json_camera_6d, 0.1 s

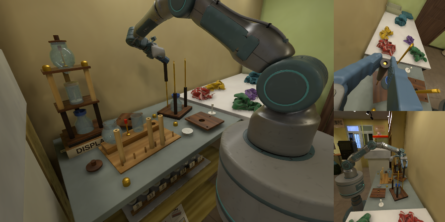R -1 -320 968, 69 27 67, 61 29 -74, 20. Base. Camera 453, -6 -91 -41
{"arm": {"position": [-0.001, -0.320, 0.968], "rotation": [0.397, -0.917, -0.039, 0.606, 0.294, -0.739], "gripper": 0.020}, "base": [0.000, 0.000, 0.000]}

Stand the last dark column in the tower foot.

{"arm": {"position": [0.002, -0.279, 0.987], "rotation": [0.400, -0.916, -0.033, 0.605, 0.291, -0.741], "gripper": 0.011}, "base": [0.000, 0.000, 0.000]}
